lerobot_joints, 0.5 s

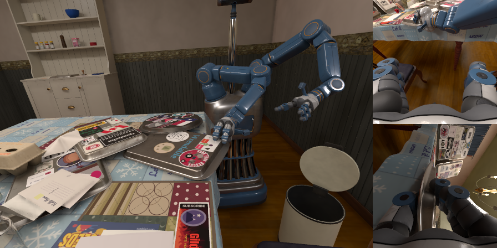R joints -50 104 -75 105 50 -33 40, 633 -247 791, 85 -52 -5, 5 -2 100, 0, tips 0 -12 112, 19 0 114, -14 8 116. L joints 21 41 5 105 58 56 -59, 494 101 823, 17 -91 -38, -98 -13 -12, 115, tips 0 72 116, 15 -71 117, -15 -71 117. Torso joints 22. Camera 1192 -394 1092, -92 5 -38, 8 99 -6
{"right_j1.pos": -50.4, "right_j2.pos": 104.3, "right_j3.pos": -74.8, "right_j4.pos": 105.3, "right_j5.pos": 49.9, "right_j6.pos": -32.7, "right_j7.pos": 39.7, "right_grip.pos": 0, "right_thumb_x.pos": 0.0, "right_thumb_y.pos": -11.5, "right_thumb_z.pos": 112.1, "right_index_x.pos": 18.5, "right_index_y.pos": 0.5, "right_index_z.pos": 114.1, "right_middle_x.pos": -13.7, "right_middle_y.pos": 8.3, "right_middle_z.pos": 116.2, "left_j1.pos": 20.9, "left_j2.pos": 40.7, "left_j3.pos": 4.7, "left_j4.pos": 105.0, "left_j5.pos": 57.6, "left_j6.pos": 56.5, "left_j7.pos": -59.4, "left_grip.pos": 100, "left_thumb_x.pos": 0.0, "left_thumb_y.pos": 72.0, "left_thumb_z.pos": 115.6, "left_index_x.pos": 15.2, "left_index_y.pos": -70.7, "left_index_z.pos": 117.3, "left_middle_x.pos": -15.2, "left_middle_y.pos": -70.7, "left_middle_z.pos": 117.3, "t1.pos": 22.0}

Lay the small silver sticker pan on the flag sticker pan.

{"right_j1.pos": -48.3, "right_j2.pos": 102.3, "right_j3.pos": -75.0, "right_j4.pos": 90.8, "right_j5.pos": 67.1, "right_j6.pos": -25.4, "right_j7.pos": 17.7, "right_grip.pos": 0, "right_thumb_x.pos": 1.0, "right_thumb_y.pos": -2.5, "right_thumb_z.pos": 105.1, "right_index_x.pos": 10.3, "right_index_y.pos": 1.9, "right_index_z.pos": 114.5, "right_middle_x.pos": -14.4, "right_middle_y.pos": -4.2, "right_middle_z.pos": 108.9, "left_j1.pos": 21.3, "left_j2.pos": 40.8, "left_j3.pos": 5.2, "left_j4.pos": 105.0, "left_j5.pos": 57.3, "left_j6.pos": 56.2, "left_j7.pos": -59.3, "left_grip.pos": 100, "left_thumb_x.pos": 0.0, "left_thumb_y.pos": 72.0, "left_thumb_z.pos": 115.6, "left_index_x.pos": 15.2, "left_index_y.pos": -70.7, "left_index_z.pos": 117.3, "left_middle_x.pos": -15.2, "left_middle_y.pos": -70.7, "left_middle_z.pos": 117.3, "t1.pos": 23.0}
